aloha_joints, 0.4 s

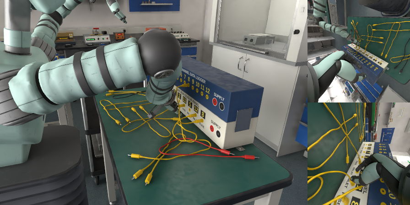R joints 116 48 -114 108 26 -31 57, 579 -12 75, 66 -5 -75, 13 99 6, 9, tips 13 24 104, 13 54 105, 6 37 62. L joints 144 103 -91 102 151 -100 -45, 463 350 402, 64 28 -71, 0 93 37, 8, tips 12 -25 104, 13 -54 105, 6 -37 63. Torso joints 178. Base. Camera 218 -733 458, 31 87 -39, 94 -34 -1
[2.517, 1.801, -1.594, 1.787, 2.637, -1.740, -0.786, 0.10, 0.012, -0.025, 0.104, 0.013, -0.054, 0.105, 0.006, -0.037, 0.063, 2.023, 0.832, -1.989, 1.891, 0.455, -0.541, 1.001, 0.11, 0.013, 0.024, 0.104, 0.013, 0.054, 0.105, 0.006, 0.037, 0.062, 0.178, 0.000, 0.000, 0.000]

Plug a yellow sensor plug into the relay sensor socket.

[2.518, 1.800, -1.594, 1.787, 2.636, -1.742, -0.783, 0.10, 0.012, -0.024, 0.105, 0.013, -0.054, 0.105, 0.005, -0.037, 0.062, 2.052, 0.926, -1.954, 2.164, 0.492, -0.717, 1.045, 0.11, 0.013, 0.024, 0.104, 0.013, 0.054, 0.105, 0.006, 0.036, 0.062, 0.177, 0.000, 0.000, 0.000]
